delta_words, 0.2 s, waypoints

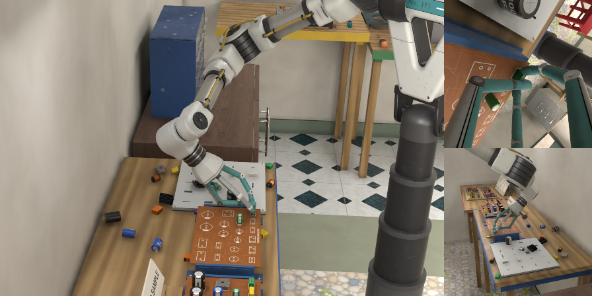R 99 994 1589, 69 72 -3, 72 -69 -4, 19, tips 0 19 187, 14 5 198, -14 5 197. Base. Camera 1033, 1 45 89, 100 -2 0

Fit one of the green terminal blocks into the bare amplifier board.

R right 1 up 1 close 15t500500500i484498494m516498495 B500500500
